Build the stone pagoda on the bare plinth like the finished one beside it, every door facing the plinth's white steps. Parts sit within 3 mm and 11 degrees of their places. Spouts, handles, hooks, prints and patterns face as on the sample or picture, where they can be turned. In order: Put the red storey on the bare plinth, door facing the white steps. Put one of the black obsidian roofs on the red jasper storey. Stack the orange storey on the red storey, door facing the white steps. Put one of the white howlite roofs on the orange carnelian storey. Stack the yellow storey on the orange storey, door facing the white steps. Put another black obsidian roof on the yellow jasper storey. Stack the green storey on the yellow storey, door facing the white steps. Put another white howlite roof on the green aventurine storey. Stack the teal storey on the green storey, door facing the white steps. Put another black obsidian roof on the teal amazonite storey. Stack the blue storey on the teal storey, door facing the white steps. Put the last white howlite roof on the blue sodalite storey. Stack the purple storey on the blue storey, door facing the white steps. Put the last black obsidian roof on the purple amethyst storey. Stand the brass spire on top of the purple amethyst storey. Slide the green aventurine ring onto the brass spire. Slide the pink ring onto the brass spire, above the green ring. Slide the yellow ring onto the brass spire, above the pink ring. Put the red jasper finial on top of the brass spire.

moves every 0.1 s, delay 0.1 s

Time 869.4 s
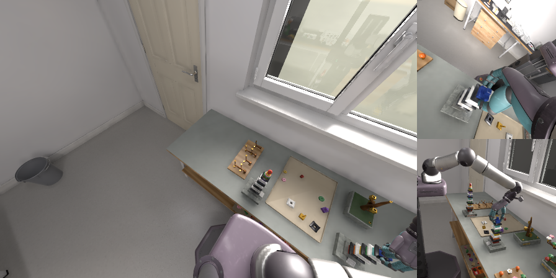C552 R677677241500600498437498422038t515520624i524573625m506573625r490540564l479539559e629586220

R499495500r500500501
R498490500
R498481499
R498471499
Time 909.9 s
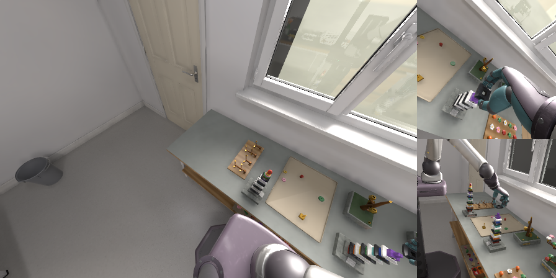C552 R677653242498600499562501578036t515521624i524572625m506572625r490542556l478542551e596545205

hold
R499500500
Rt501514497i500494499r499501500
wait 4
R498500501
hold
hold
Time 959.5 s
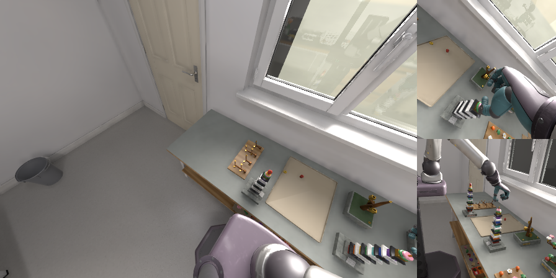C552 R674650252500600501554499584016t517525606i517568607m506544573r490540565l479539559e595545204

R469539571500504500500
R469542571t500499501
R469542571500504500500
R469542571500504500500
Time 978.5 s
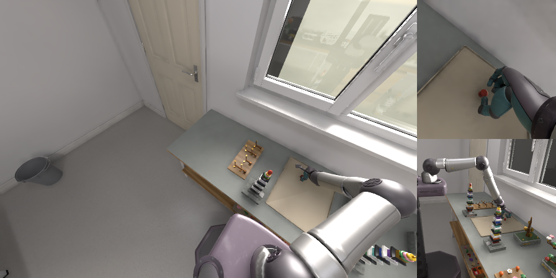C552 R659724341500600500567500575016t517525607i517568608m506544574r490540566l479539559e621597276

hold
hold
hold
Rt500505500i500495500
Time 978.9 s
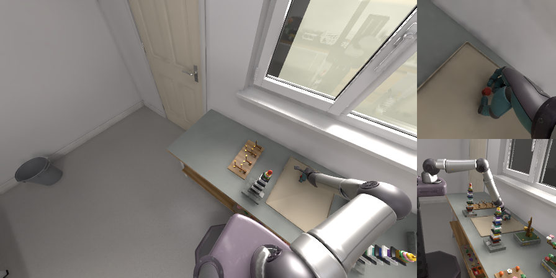C552 R659727341500600500567500575016t517525607i517568608m506544574r490540566l479539559e622602275

hold
hold
Rt500502500i500495500
Rt500502500i500495500
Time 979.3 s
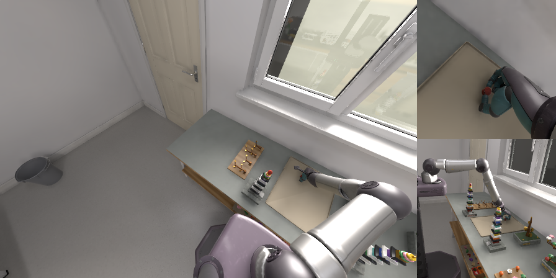C552 R659727341500600500567500575009t517529607i518564608m506544574r490540566l479539559e622602275

hold
Rt500499499i500499499
Rt500501498i500498498m500500499r500500499l500500499
Rt501503498i501497498m500500497r500500497l500500497
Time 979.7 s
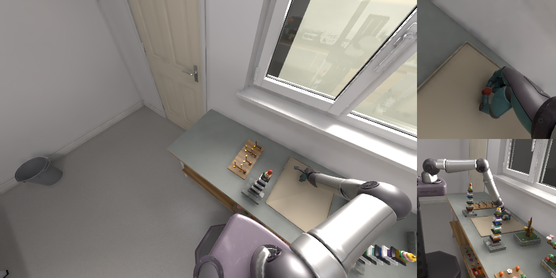C552 R659727341500600500567500575008t517529606i518561607m506544574r490540566l479539559e622602275

R500495499
R500489499i501497499m500500497r500500497
R500479499t500502499i500496499m500500497r500500497l501501498
R499472499m500500497l501501498
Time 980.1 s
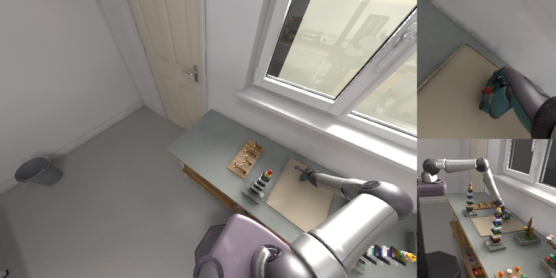C552 R659726341500600500567500575005t518532606i519560607m506544570r490540563l479539556e622601275

R499471500m500500497r500500497l500501498
R499476500
Rm500500497r500501498l500500498
R499493499
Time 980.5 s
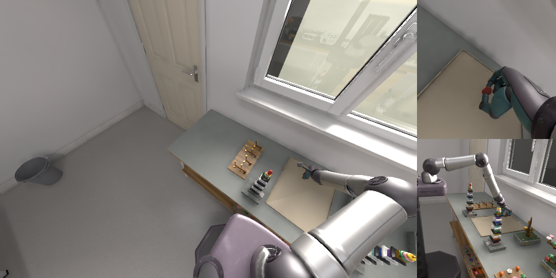C552 R659717341501600500567500574005t518532606i518560608m507544567r490540560l479541554e620593275

hold
Ri501495498m500501499r500501499l500501499
hold
hold
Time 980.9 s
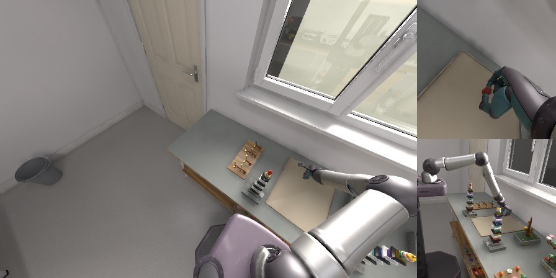C552 R659717341500600500567500575005t518532606i518560608m507544565r490541558l478541553e619591276

R500493498
R501485494
R503471484
R505460471
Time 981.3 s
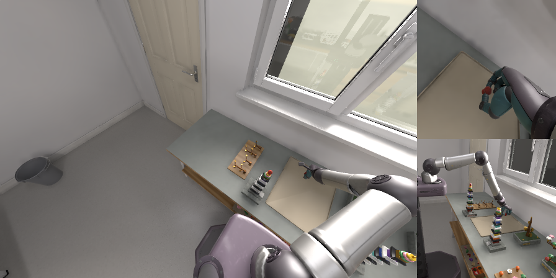C552 R659713339500600500567500575005t518532606i518560608m506545564r490542558l478541552e619587274

R508450455
R510445443501500500500
R512443434
R513444431
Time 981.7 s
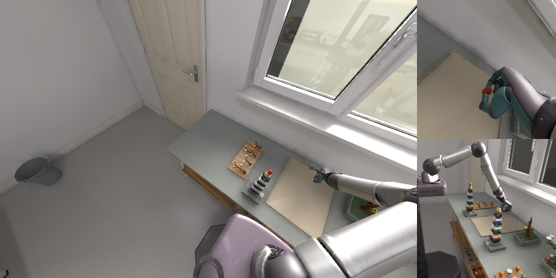C552 R662699327501600500567499574005t518532606i518560608m506545564r490542558l478541552e620576263

R513445429501500500500
R513446429
R512446428501500500500
R513446428501499500500
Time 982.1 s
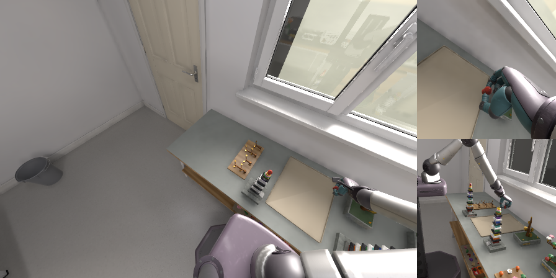C552 R667679301501600502567498574005t518532606i518560608m506545564r490542558l478541552e615558236

R513446428
R513446428501500500500
R512446428501500499500e461472454
R512447429
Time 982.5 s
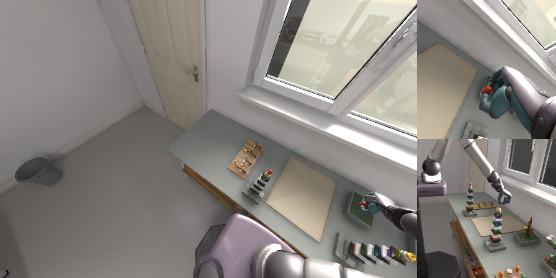C552 R670664281502600503567497575005t518532606i518560608m506545564r490542558l478541552e607550221

R512450430t499501500r499501499
R512456432501500500500
R511466436501500500500
R510477442
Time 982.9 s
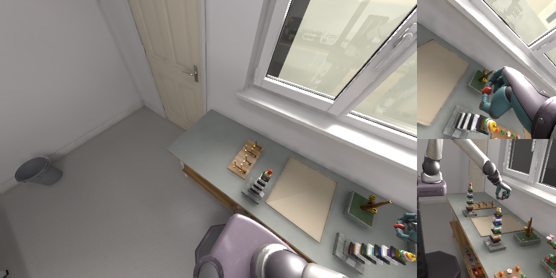C552 R675648259503600504567496574006t518532606i518560608m506545564r490542557l478541552e595543210

R508490453
R507501463
R504507475
R502509485
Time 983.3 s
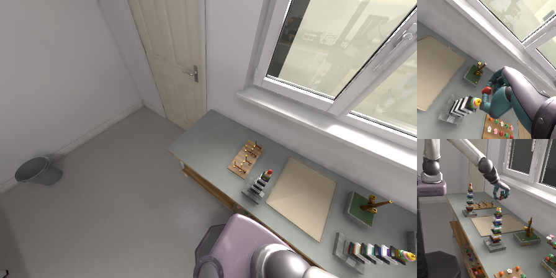C552 R678645244503600504567495574006t518532607i518560608m506545564r490542557l478542552e591543202

hold
hold
hold
hold
hold
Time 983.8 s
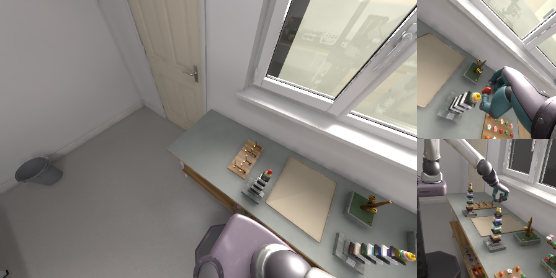C552 R678647241502600504567495574006t518532607i518560608m506545564r490542557l478542552e592544200

hold
hold
R498500501
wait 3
R499499500
hold
hold
R499504499
R499509498
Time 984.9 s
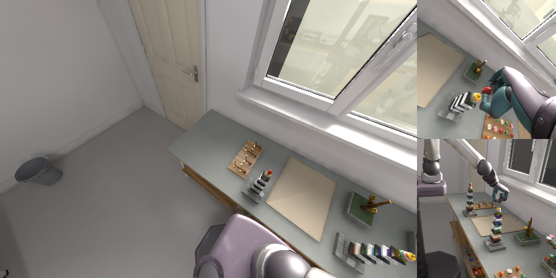C552 R678647242502600504567495574006t518532607i518560608m506545564r490542557l478542552e592544200

R499516497
R500519497
R500516498
R499512499
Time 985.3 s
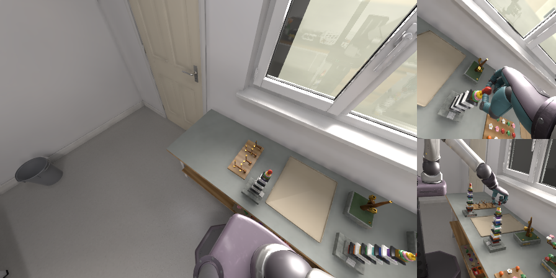C552 R678653241502600504567495574006t518532607i518560608m506545564r490542557l478542552e594547198

R499508500
R499507501
R500506501
R500505501
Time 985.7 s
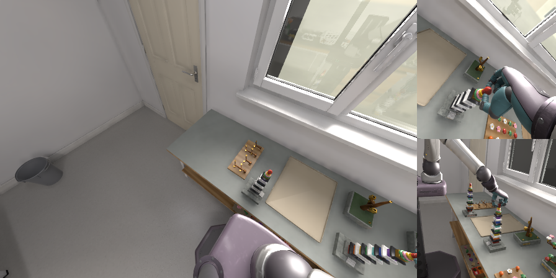C552 R678655241502600504567495575006t518532607i518560608m506545564r490542557l478542552e596549197

R499503501
hold
hold
hold
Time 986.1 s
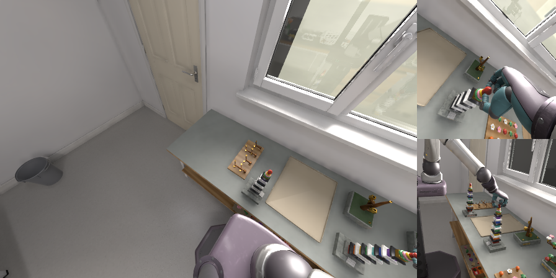C552 R678656241503600504567495575005t518532606i518560608m506545564r490542557l478542552e596550197

R499500500
hold
Ri501498499
Rt500500501i500499500
Rt500498500i500502500
Rt500495500i499504500
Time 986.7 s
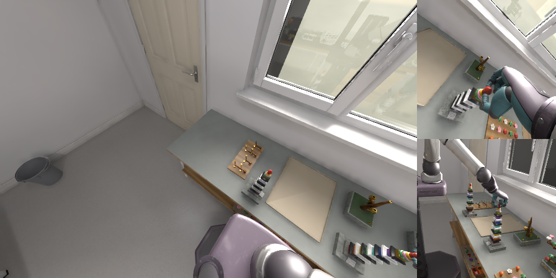C552 R678656241502600504567495575006t518532607i518561608m506545564r490542557l478542552e596550197

Rt500493500i499508500m500499502r500500502l500500502
Ri499507500m500499505r500500503l500498504
Rt499498500i499504500m500499507r500500504l500499503
Rm500500506r500498506l501498504
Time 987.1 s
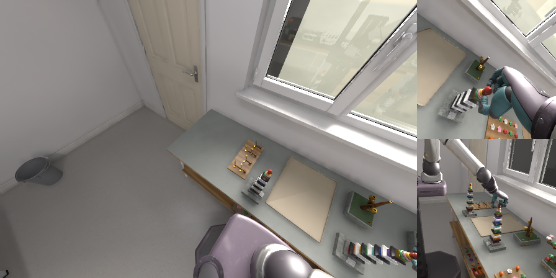C552 R678656241502600504567495575016t518525607i517568608m507544568r490542560l478540555e596550197

Rm500500505r500498504
Rr500498503l501499503
Rr500500502
R499499500
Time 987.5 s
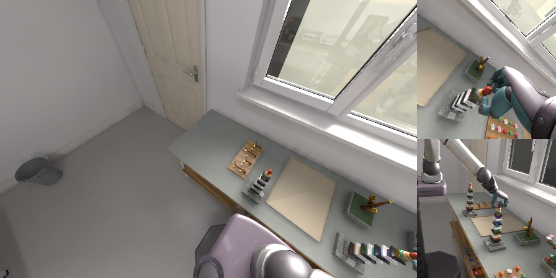C552 R678656241502600504567495575016t517525607i517568608m506543573r490540564l479539558e596550197

R499495500l500500501
R499489500
R499478500
R499464500
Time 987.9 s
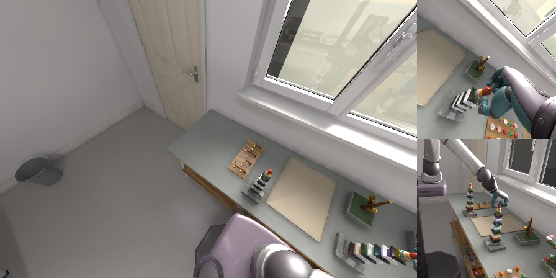C552 R678655241502600504567495575016t517525607i517568608m506543574r490540566l478539559e596549197

R498455502t499492501i499508500
R495453505
R488460516t499493500
R478470531
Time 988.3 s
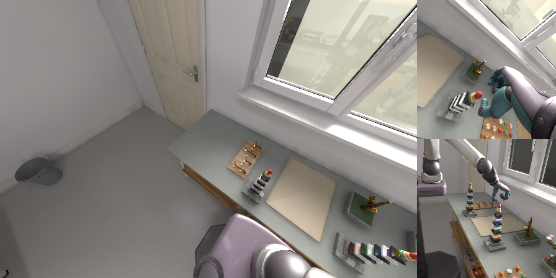C552 R678641242503600504567495574026t516518608i516575608m506543574r490540566l478539560e588541203

R469481546t500499499
R462490556
R461496557
R464499552
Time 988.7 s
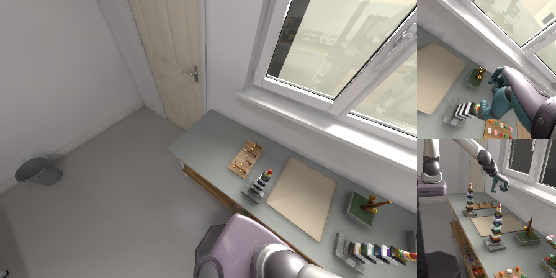C552 R669635256503600504567495574028t516517607i516576608m506543574r490540566l478539560e581534211

R471499540
R480500528
R487499516
hold
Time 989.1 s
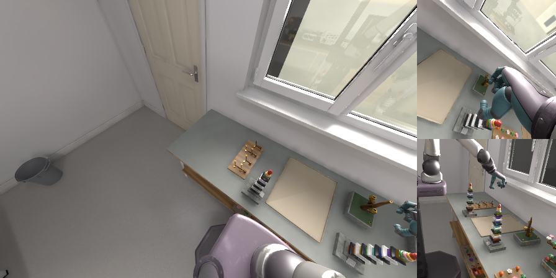C552 R660635269503600504567495574028t516517607i516576608m506543574r490540566l478539560e578532216

R497499503
hold
hold
hold
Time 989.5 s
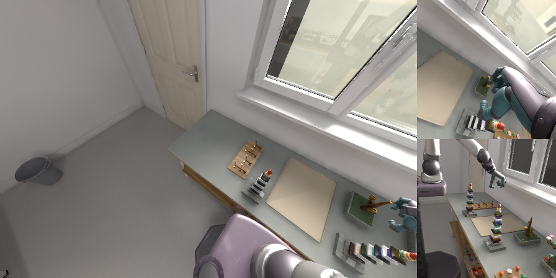C552 R659635270503600504567495574028t516517607i516576608m506543574r490540566l478539560e578531216

R499500499
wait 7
R500499499
hold
hold
hold
hold
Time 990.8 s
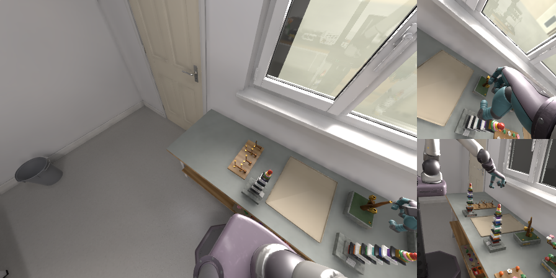C552 R659635270503600504567495574028t516517607i516576608m506543574r490540566l478539560e578531216

hold
hold
R499500500
hold
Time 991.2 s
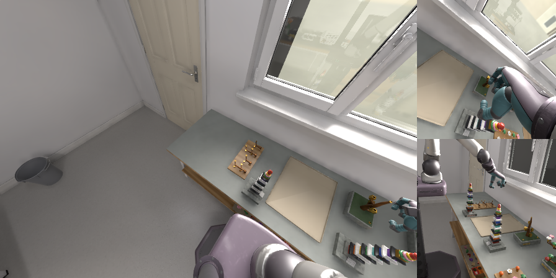C552 R659635270503600504567495574028t516517607i516576608m506543574r490540566l478539560e578531216

hold
hold
hold
hold
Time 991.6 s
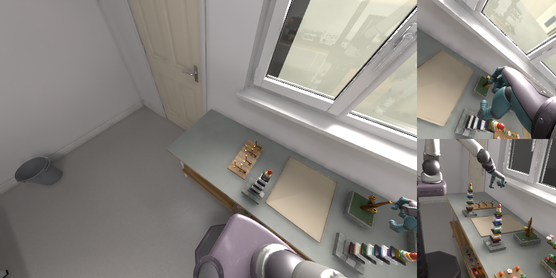C552 R659635270503600504567495574028t516517607i516576608m506543574r490540566l478539560e578531216

done
